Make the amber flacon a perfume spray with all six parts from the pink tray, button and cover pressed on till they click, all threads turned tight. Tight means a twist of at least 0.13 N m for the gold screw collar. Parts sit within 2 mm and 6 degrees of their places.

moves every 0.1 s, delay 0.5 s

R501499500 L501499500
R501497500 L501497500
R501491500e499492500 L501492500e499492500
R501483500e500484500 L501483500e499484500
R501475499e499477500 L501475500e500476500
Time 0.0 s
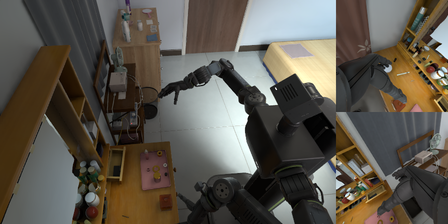C549 R503676426451552430423512563081t513490603i518589604m503590605r489590602l476588586e585684496 L512689303433564538519464592081t513510603i518411604m503411605r489410602l476412586e597648254

R502469499e497475499 L502469499e501473500
R502468500e497473499 L502468499e501472500
R501469500e498473499 L501469500e500472500
R501472500e499473500 L501471500e499472501
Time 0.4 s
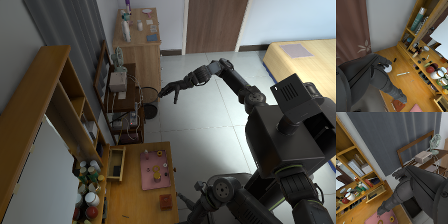C549 R503674427451552430423512562081t513490603i518589604m503590605r489590602l476588586e585682496 L512687304434564538519464592081t513510603i518411604m503411605r489410602l476412586e597646254

R501472500e499473500 L501472500e499472501
R501473500e500473500 L501473500e499473500
R501473500e500473500 L501473500e499473500
R501473500e500473500 L501474500e499473500
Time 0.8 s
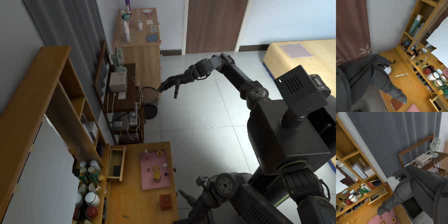C549 R503665426451552430423512562081t513490603i518589604m503590605r489590602l476588586e584675496 L512678303434564538519464592081t513510603i518411604m503411605r489410602l476412586e597639254

R501477500e501474501 L501477500e499474500
R501484500e502479501 L501484500e498480500
Le498489500
hold
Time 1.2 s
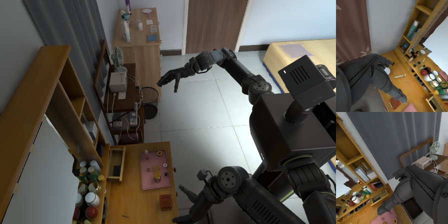C549 R503656427451552430423512562081t513490603i518589604m503590605r489590602l476588586e584666496 L512669304434564538519464592081t513510603i518411604m503411605r489410602l476412586e597630254

hold
hold
hold
Ri499500500m500494500r500499500
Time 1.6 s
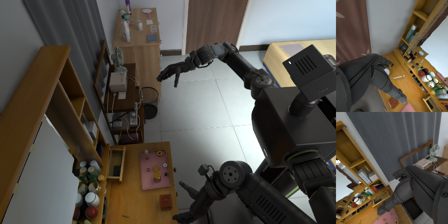C549 R503649427451552430423512563081t513490603i518589604m503590605r489590602l476588586e584657496 L512662304433564538519464592081t513510603i518411604m503411605r489410602l476412586e597621254

Ri497500500m500472495r500483501l501493503
Ri496500500m501453477r501456489l503469505
Ri496500500m502457463r502447464l506449489
Rm502476467r502464455l505454464
Rm501493481r501487468l505477460
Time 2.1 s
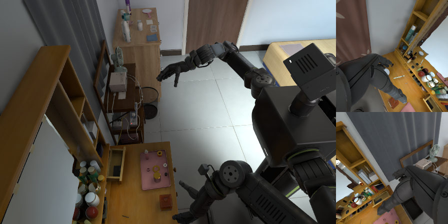C549 R503649427451552430423512563081t513490603i518589604m503589605r489590602l476588586e585656496 L512661304434564538519464592081t513510603i518411604m503411605r489410602l476412586e597620254

Rm500498493l501497476
Rm500499495r500500498l499501492
R502499499r500500498
R502501497498499499500
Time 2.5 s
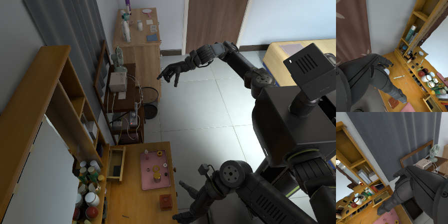C549 R503649427451552430423512563062t513490603i513588604m505540577r491538580l478544585e585656496 L512661304434564538519464592081t513510603i518411604m503411605r489410602l476412586e597620254

R504504490494497497500r500500498l500500499
R507509479486494492500
R512514468477490487500r500500499
R517516457468488480500e497503500
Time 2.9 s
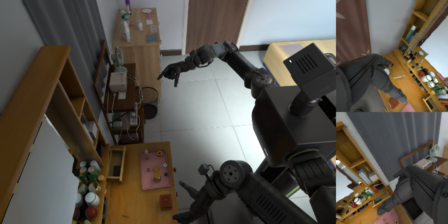C549 R503649427451552430423512563060t513489603i513588604m505536564r491533559l482533551e585656496 L512661304434564538519464592081t513510603i518411604m503411605r489410602l476412586e597620254

R522515451458487474500e498502499
R526509447449489466500e498504500
R526502449440492458500e498507500
R522494456433496450500e497508498
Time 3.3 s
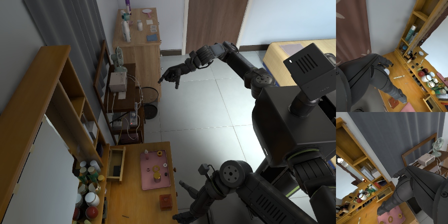C549 R504651422457547423421522558060t513489603i513588604m505536562r491533557l482533550e584656496 L512661304434564538519464592081t513510603i518411604m503411605r489410602l476412586e597620254

R511489468429502442500e497509498
R495488483426509434500e496509497
R478495499426516428500e497510498
R463511515427524423500
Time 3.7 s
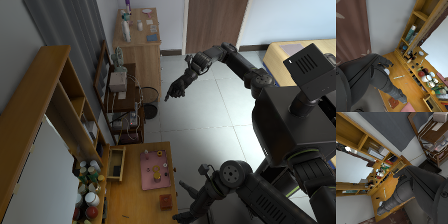C549 R512654405479513403430567525060t513489603i513588604m505536562r491533556l482533550e584658496 L512661304434564538519464592081t513510603i518411604m503411605r489410602l476412586e597620254

R453535529431530420500
R453560539436535418500
R461584544443540419500e499511499
R477602546451543422500e499511498
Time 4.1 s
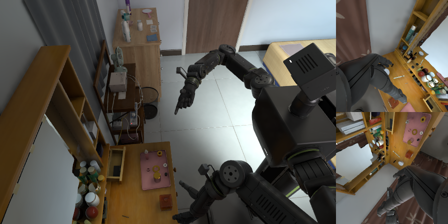C549 R514649395463454419486589456060t513489603i513588604m505536562r491533556l482533550e583660495 L512661304434564538519464592081t513510603i518411604m503411605r489410602l476412586e597620254

R496612545460544426500e499509498
R516611541469543432500
R531601535477540439500
R540588529484536447500
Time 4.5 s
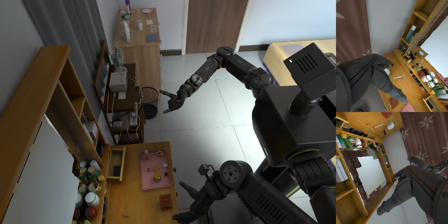C549 R497661406406475478516523404060t513489603i513588604m505536562r491533556l482533550e582663495 L512661304434564538519464592081t513510603i518411604m503411605r489410602l476412586e597620254

R542570522489530456500
R537552516493523466500
R528532510496516477500
R517517505498509487500
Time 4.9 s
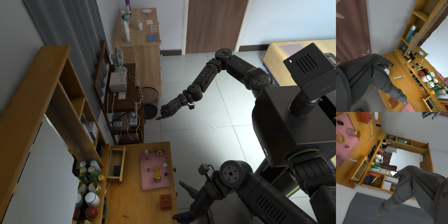C549 R495699421418554518467482407060t513489603i513587604m505536562r491533556l482533550e582666494 L512661304434564538519464592081t513510603i518411604m503411605r489410602l476412586e597620254

hold
hold
hold
hold
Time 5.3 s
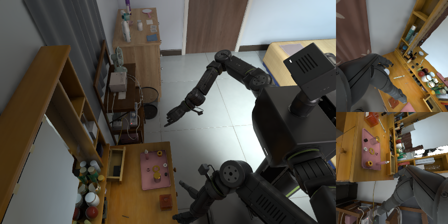C549 R509723429462588529433495426060t513489603i513588604m505536562r491533556l482533550e583669494 L512661304434564538519464592081t513510603i518411604m503411605r489410602l476412586e597620254

hold
hold
R501499500
hold
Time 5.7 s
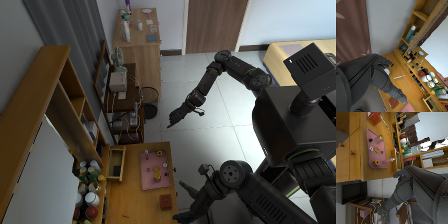C549 R512726430470591530429500430060t513489603i513588604m505536562r491533556l482533550e583669494 L512661304434564538519464592081t513510603i518411604m503411605r489410602l476412586e597620254

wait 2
L500501502502500500500
L499505508505500500500
R501499500 L496510517509501499500
L494516527514501498500
L493522538520501496500
L493527548526500494500
L494532559533500491500
L497535569539498488500
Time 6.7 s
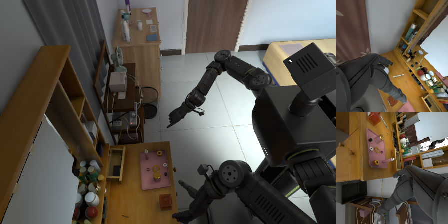C549 R512726430470591530429500430060t513489603i513588604m505536562r491533556l482533550e583669494 L512662305434563540519461590081t513510603i518411604m503411605r489410602l476412586e596620254

L502538579544496483500
L508538587550494478500
L514537594554491471500e453544519
L520532598559488464500e454554521
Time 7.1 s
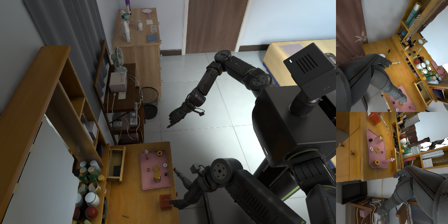C549 R512726430470591530429500430060t513489603i513588604m505536562r491533556l482533550e583669494 L509670319437555555516441579081t513510603i518411604m503410605r489410602l476412586e589621257

L525525599562486457500e457565523
L529516596564483449500e462573527
L529507590565481442500e470580529
L525498582566480435500e479587532
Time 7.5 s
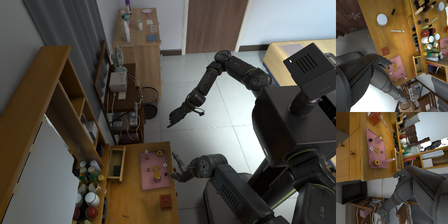C549 R512726430470591530429500430060t513489603i513588604m505536562r491533556l482533550e583669494 L510682346442534574498408540081t513510603i518411604m503410605r489410602l476412586e576627262

L519491570567480430500
L509487556568480426500e501596537
L499488539568480423500e514598538
L490492524568480422500e527599541
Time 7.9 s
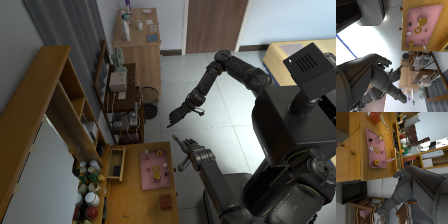C549 R512726430470591530429500430060t513489603i513588604m505536562r491533556l482533550e583669494 L517689379438509578450419470081t513510603i518411604m503410605r489410602l476412586e561646270

L482500509569480422500e537592543
L476511496569480424500e545584545
L473525484568478428500e552574545
L474539475565476433500e556564544
